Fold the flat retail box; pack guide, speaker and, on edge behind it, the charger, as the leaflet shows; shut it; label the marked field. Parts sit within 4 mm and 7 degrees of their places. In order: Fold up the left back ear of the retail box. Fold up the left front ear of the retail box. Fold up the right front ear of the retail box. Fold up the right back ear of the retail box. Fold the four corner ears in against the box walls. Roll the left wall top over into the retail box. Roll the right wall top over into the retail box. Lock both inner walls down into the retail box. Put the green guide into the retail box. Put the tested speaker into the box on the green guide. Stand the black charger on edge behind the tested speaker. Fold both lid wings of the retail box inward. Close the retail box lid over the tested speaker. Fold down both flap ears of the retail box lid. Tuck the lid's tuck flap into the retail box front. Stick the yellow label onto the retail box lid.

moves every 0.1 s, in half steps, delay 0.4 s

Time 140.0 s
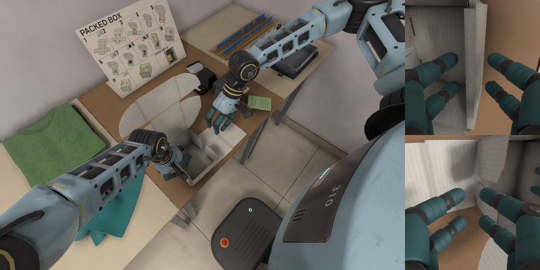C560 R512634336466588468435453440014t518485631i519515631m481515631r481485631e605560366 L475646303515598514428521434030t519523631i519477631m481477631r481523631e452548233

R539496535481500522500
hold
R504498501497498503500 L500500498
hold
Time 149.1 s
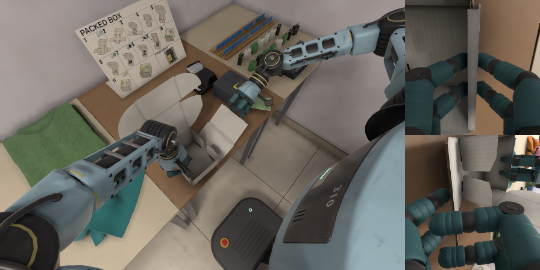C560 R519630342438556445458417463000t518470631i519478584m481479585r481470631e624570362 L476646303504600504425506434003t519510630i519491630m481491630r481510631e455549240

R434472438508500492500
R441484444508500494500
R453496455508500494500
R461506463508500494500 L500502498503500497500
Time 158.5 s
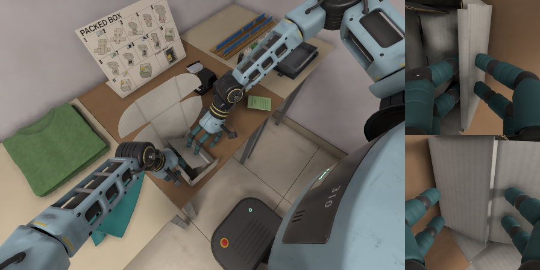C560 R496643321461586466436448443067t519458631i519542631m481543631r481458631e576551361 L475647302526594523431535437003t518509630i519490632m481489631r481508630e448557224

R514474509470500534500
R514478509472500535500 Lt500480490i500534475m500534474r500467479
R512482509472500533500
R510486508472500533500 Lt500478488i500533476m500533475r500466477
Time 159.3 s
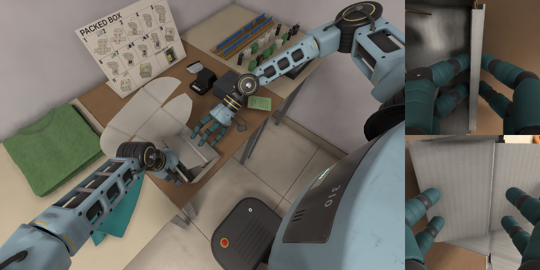C560 R498636322438556446458417463068t519458631i519543631m481543631r481458631e603576366 L475647302527594523431535437002t518511631i519493630m481492629r481510632e448557224

hold
hold
hold
hold
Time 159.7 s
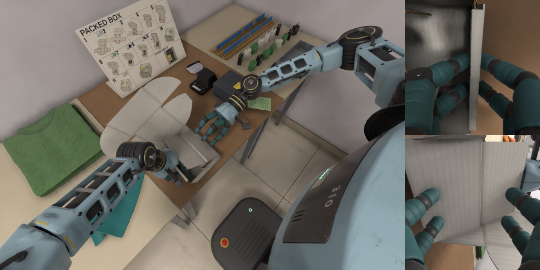C560 R499634324430540440470408474068t519458631i519543631m481542631r481458631e609584363 L475647302526594523431535437002t518511631i519493630m481492629r481510631e448557224

Li500532477m500532476
hold
hold
hold
hold
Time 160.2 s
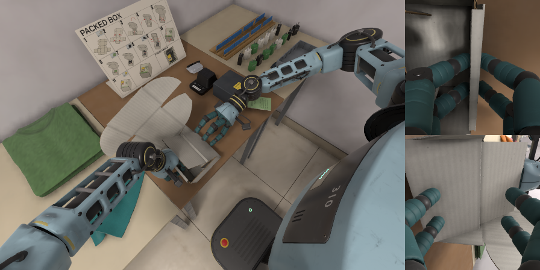C560 R500634324430540440470408474068t519458631i519543631m481542631r481458631e609585363 L475647302527594523431535437002t518511631i519493630m481492629r481510631e448557224

hold
hold
Lm500532477r500465476
hold
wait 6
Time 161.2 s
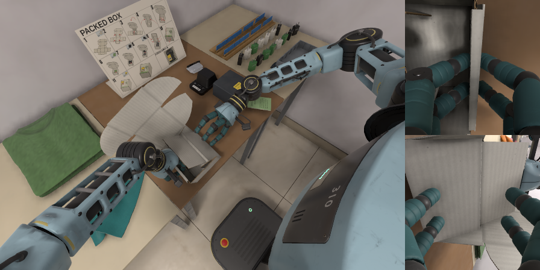C560 R500634324430540440470408474068t519458631i519543631m481542631r481458631e609585363 L475647302527594523431535437002t518511631i519493630m481492629r481510631e448557224

hold
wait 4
Lt501477487i499532478m499531478r499465475
hold
R504500501 L504498501497500503500
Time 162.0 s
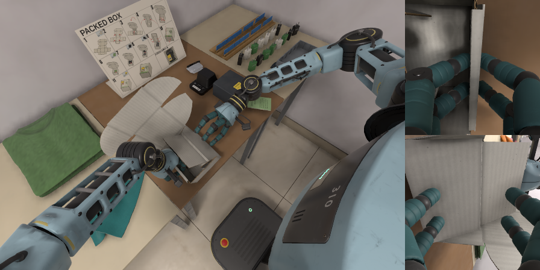C560 R500634324430540440470408474068t519458631i519543631m481542631r481458631e609585363 L475647302527594523431535437002t518511631i519493630m481492629r481510631e448557224

R509500504 L507496504492500508500
R514498509 L512494509486500515500
R518498512 L516492512483500523500
R518498512 L519494515480500526500
R516498510 L519496515480500526500
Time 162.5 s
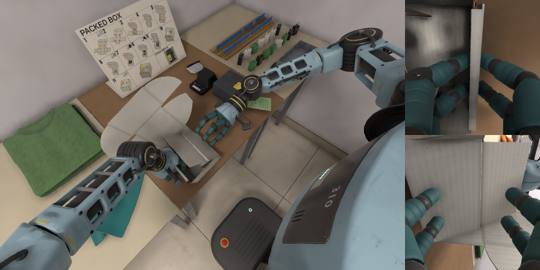C560 R500635324430540440470408474068t519458631i519543631m481542631r481458631e610585363 L475647302525594522430533436002t519511631i519492630m481492629r481510631e449556226

R513498507 L520498513480500524500
R507498504 L516496512483500521500
R504500501 L512498509486500517500
L509500504489500512500
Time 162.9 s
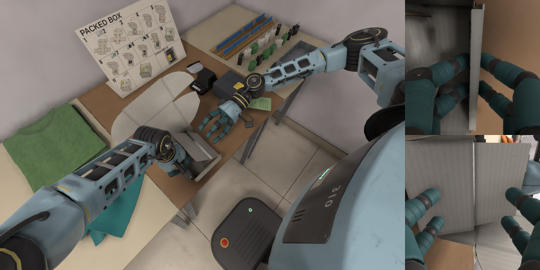C560 R503634326430540440470408474068t519458631i519543631m481542631r481458631e613584363 L478646305511599510427515434002t519511631i519492630m481492629r481510631e453551237

L506500501
Lt500477487i500531479m500531479r500464474
hold
hold
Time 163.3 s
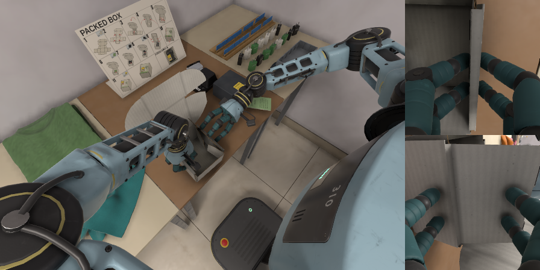C560 R504634327430539440470408474068t519458631i519543631m481542631r481458631e613584363 L480646307500600500426500433002t519511631i519492630m481492629r481510631e458548246

R500498498503500497500 L500500498500504500500t500483492i500523487m500523487r500473484
R500498498506500493500 L502500500502506498500t500495498i500507497m500507497r500491496
R497498495510500490500 L502498500508504490500t500501500i500499500m500499500r500501500
R495500493513500487500 L500496498519502480500t500503500i500497500m500497500r500503500
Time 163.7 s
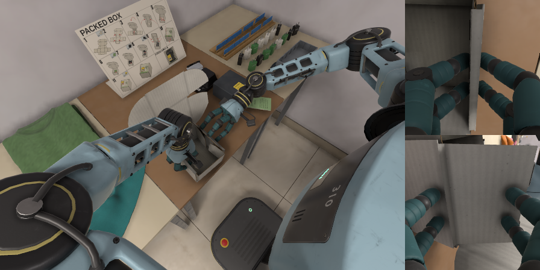C560 R504634327430540440470408474068t519458631i519543631m481542631r481458631e613584363 L480646307499600499426499433002t519511631i519492630m481492629r481510631e459548247

R494500492514500485500 L498494498525500471500t500504500i500496500m500496500r500504500
R494500490514500483500 L497492495528500465500
R494500492514500483500 L497492495530500466500t500501500m500499500
R494500492517500481500 L495492493530500466500i500498500r500502500
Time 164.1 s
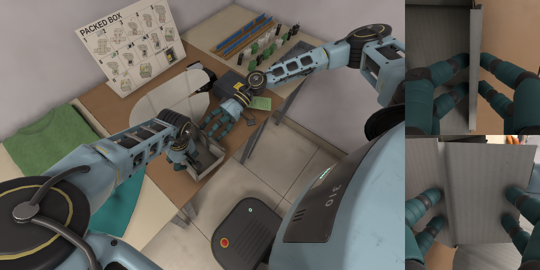C560 R504635327432546443465411470068t519458631i519543631m481542631r481458631e612581364 L481646307504600504424505435007t519513631i519490631m481489630r481513632e457550244

R494500492517498481500 L495490493530500466500i500498501m500499501
R495502493516500483500 L494490492530500466500i500498500m500498501r500501499
R495504493516500483500 L494490492530500466500i500498500
R495504493514500483500 L494490492530500466500
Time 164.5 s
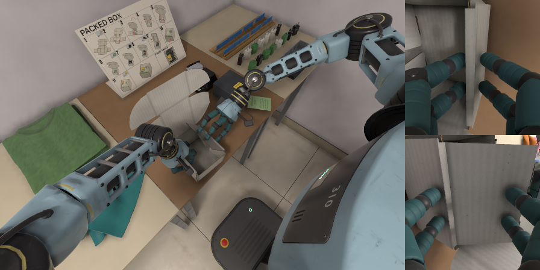C560 R503635326437556446457417464068t519458631i519543631m481542631r481458631e609576365 L481645307522596519427529438012t519516631i519487630m481487630r481515632e451554234

R495502493514500483500 L494490492530500466500t500501500
R495502495514500483500 L494494492530500466500
R495502495514500485500 L494498492531500464500
R495504495514500485500 L495504493530500466500m500499500
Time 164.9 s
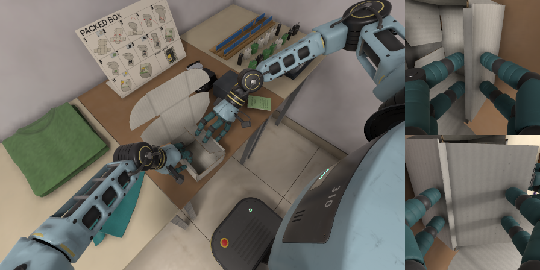C560 R502636325445569453448427455068t519458631i519543631m481542631r481458631e601568366 L480643307543582537438557446014t519515631i519485631m481485631r481516631e447565218

R497506495513500487500 L495510493527498469500
R497504495513500489500 L497514495524498477500
R498502498508500492500 L499512496516498485500
R500500498
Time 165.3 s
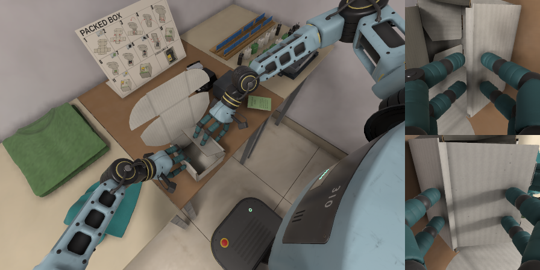C560 R501637324452577459441437450068t519458631i519543631m481542631r481458631e594562366 L479642306559564550452577459016t519516631i519484631m481485631r481517631e447576208

Li500501500m500502500
Li500502500
Li500503500m500503500
R500500498500500498500 Lm500504500
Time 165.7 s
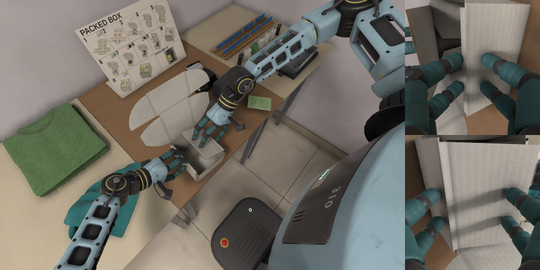C560 R500638324456582463438443446068t519458631i519543631m481542631r481458631e590558365 L478643305565551557461586467018t519516631i519482631m481482631r481517631e449582205

R501508496508500492500 L504502501498502500500i500504499
R499514496514502483500 L505502503498504500500
R497520495519502480500 Li500505499m500505499
R497522495517502481500 Lm500505498
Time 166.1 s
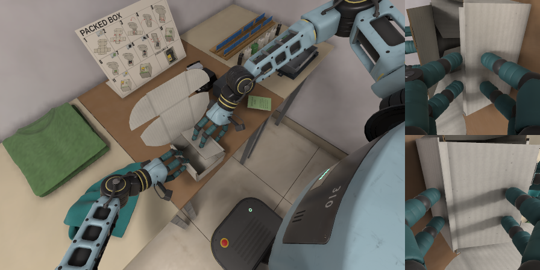C560 R500638324457582463438443446068t519458631i519543631m481542631r481458631e589558365 L478643305565550557462586467018t519516631i519482632m481482632r481517631e449583205

R498524498513500487500 Li500505499
R500526498508500492500 Lm500505498
R502524500503500497500
R502524500500500502500 L503504503
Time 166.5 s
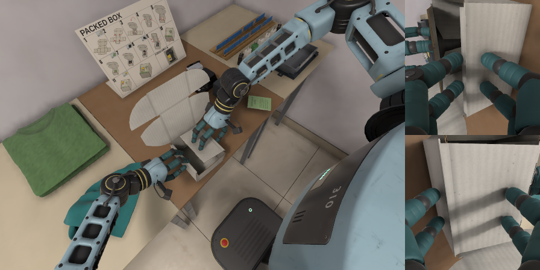C560 R500641324464589470432453443068t519458631i519543631m481542631r481458631e583555364 L478643306566550556462587468018t519516631i519483631m481483632r481517631e449583206

R504522501497500503500 Li500505499
R504520501497500503500 L504504501
R502512500497500503500 Li500505498m500505499
hold
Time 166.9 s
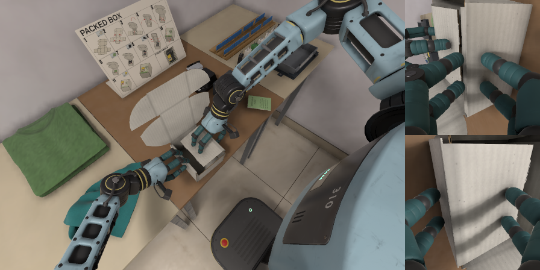C560 R500645323469591474430459441068t519458631i519543631m481542631r481458631e578554362 L479643306566550556462587468017t519516631i519483631m481484631r481517631e449583206

hold
hold
hold
hold
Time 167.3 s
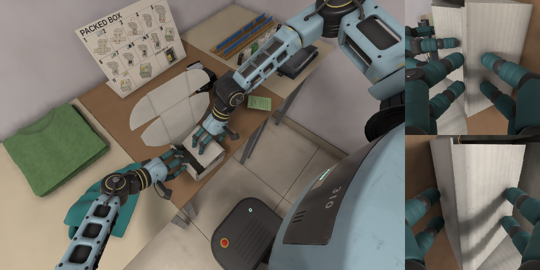C560 R500648324467590472431457442068t519458631i519543631m481542631r481458631e578557363 L479643306566550556462587468016t519516631i519484631m481484631r481517631e449583206

R502500500
Li500505499
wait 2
R502502500503500497500t500506500i500494500m500495500r500505500
R502504502506500493500
R503506503508500492500m500495500
R503508503508500492500t500505500i500501500m500495500r500505500
R503508503508500492500t500505500m500495500r500505500
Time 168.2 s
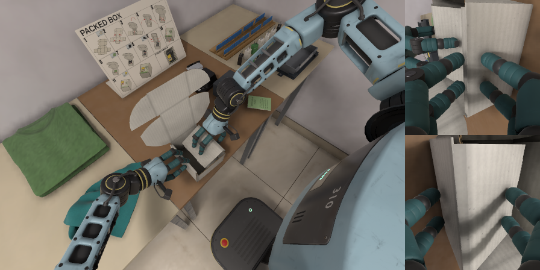C560 R500649324467590472431457442066t519459631i519542631m481542631r481458631e578557363 L479643306566550556462587468016t519516631i519484631m481484631r481517631e449583206

R505506503508502492500t500505500m500500501r500505500
R505506503508502490500t500499500m500501500r500505500
R506506501508500490500r500505500
R505506503508500490500r500505500
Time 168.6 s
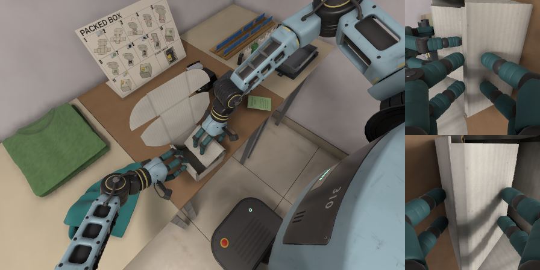C560 R500650324472593477429463440057t519466631i519539631m481537631r481464631e575556361 L479643306566550556462587468016t519516631i519484631m481484631r481517631e449583206

R505504503508500490500r500505500
R505504503508500490500r500506500
R505504503508500492500r500506500
R505504503508500492500r500506500
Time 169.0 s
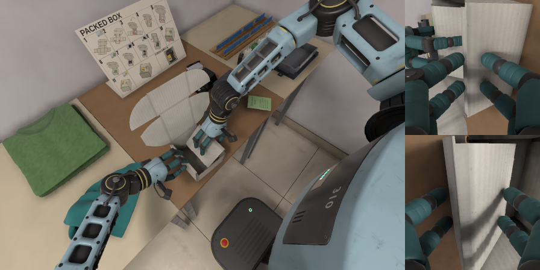C560 R501651325477596481427471438058t519466631i519540631m481538631r481470631e571554360 L479643306566550556462587468016t519516631i519484631m481484631r481517631e449583206

R507504504508500492500r500506500 Lm500505498
R507502504506500493500r500506500
R507502504503500495500r500506500
R507502506503500497500r500506500 Lm500505499
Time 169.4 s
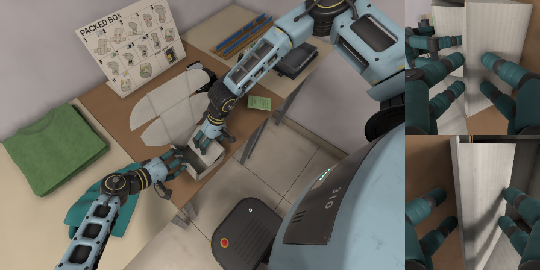C560 R502652326483598486425478437059t519465631i519540631m481539631r481476631e568553358 L479643306566550556462587468016t519516631i519484631m481484631r481517631e449583206

R509502506r500506500
R509502506r500506499
Rr500506499
R505500503m500499500r500506500
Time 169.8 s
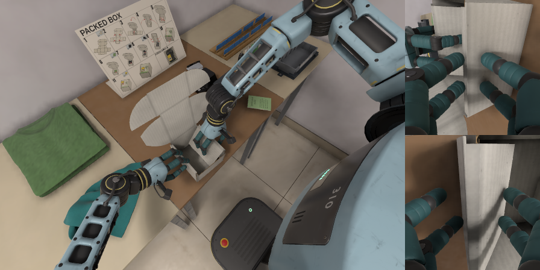C560 R503652326487599489425483437059t519465631i519540631m481539631r481483631e567553357 L479643306566550556462587468016t519516631i519484631m481484631r481517631e449583206

R505500503 Li500506499
Rt500504500i500493500m500493500r500505498
Rt500511498i500483498m500483498r500513493
R500500500505500495500t500516497i500474496m500474495r500520488
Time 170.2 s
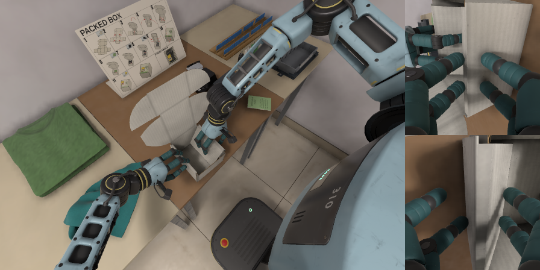C560 R504653327487599490425483436059t519465631i519540631m481539631r481488631e568553358 L479643306566550556462587468016t519516631i519484631m481484631r481517631e449583206

R498502498508500490500t500514497i500477496m500477495r500519489
R498500498508500490500t500514497i500479494m500479494r500523489 Li500505498m500505499
Rt500511498i500484495m500483495r500522490
R499498496t500509498i500486495m500485495r500523489
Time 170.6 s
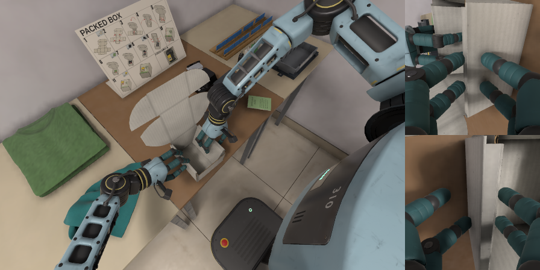C560 R504653328488599490424485436035t519475629i519527630m481527630r481495628e568553357 L479643306566550556462587468016t519516631i519484631m481484631r481517631e449583206

hold
Rt500502500r500524487
hold
Lt500499500
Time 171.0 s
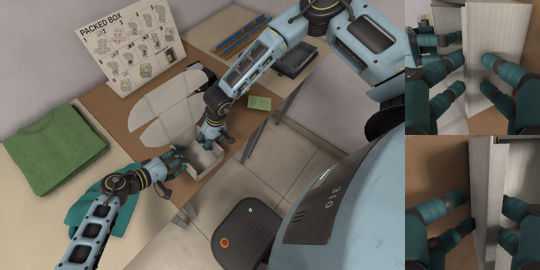C560 R504653328493600494423491437010t519490626i519517628m481517629r481498629e565552356 L479643306566550556462587468016t519517631i519484631m481484631r481517631e449583206

Rm500485494 Lr500499501
hold
Lr500499500
hold
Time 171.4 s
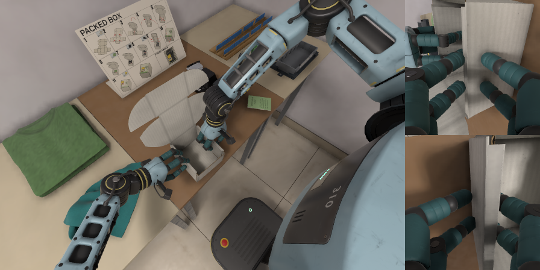C560 R504653328493600495423491437008t519492626i519517629m481518629r481498630e564552356 L479643306566550556462587468016t519516631i519484631m481484631r481516631e449583206

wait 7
Lt500500499m500505498
hold
Lr500499500
hold
Lt500500501
hold
hold
hold
hold
hold
Lm500505499
hold
Lr500498499
hold
hold
Lm500505499
Lt500501499r500499500
hold
hold
Li500505499
Lt500499501
hold
hold
hold
hold
